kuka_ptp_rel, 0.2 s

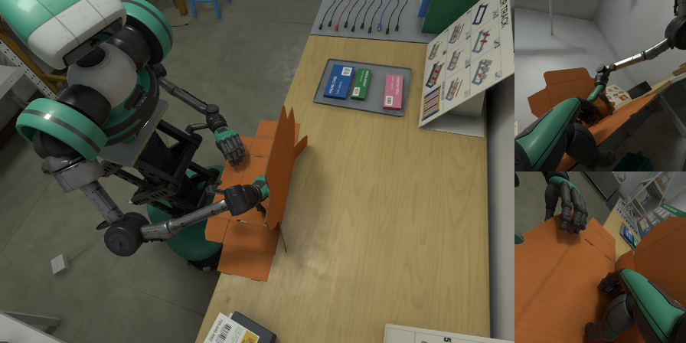R joints 39 29 -30 94 67 -79 -57, 516 -102 18, 15 0 -99, 8 100 2, 64, tips 15 7 124, 21 85 126, 4 87 125, -12 87 121, -28 89 109. L joints -27 14 -15 121 108 -27 -100, 351 1 8, 51 -64 -57, -48 34 -81, 64, tips 15 -7 124, 21 -86 125, 4 -87 125, -12 -87 121, -28 -88 109. Torso joints 231. Base. Camera 744 -468 889, -29 44 -85, 94 31 -15

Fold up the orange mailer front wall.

R: PTP_REL {A1 0.03, A2 -0.02, A3 0.02, A4 -0.15, A5 0.06, A6 0.01, A7 -0.11}
R: GRIP(64.4)
R: SET_index({index_x 1.0, index_y 0.5, index_z 0.1})
L: PTP_REL {A1 1.08, A2 3.71, A3 -1.70, A4 3.86, A5 -4.29, A6 4.04, A7 7.19}
L: GRIP(64.3)
